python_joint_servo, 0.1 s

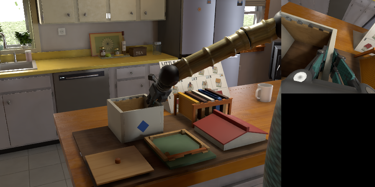R joints 108 20 59 98 56 58 94, 894 27 131, 68 1 -73, 1 -100 0, 14. Torso joints 770. Base. Camera -205 550 567, 88 -37 -30, -39 -92 -1
arm.servo_j([1.891, 0.353, 1.034, 1.708, 0.985, 1.005, 1.636])
arm.gripper.move(0.014)
torso.move(0.770)
base.move(0.000, 0.000, 0.000)

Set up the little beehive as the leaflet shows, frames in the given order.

arm.servo_j([1.895, 0.354, 1.035, 1.709, 0.990, 1.007, 1.632])
arm.gripper.move(0.006)
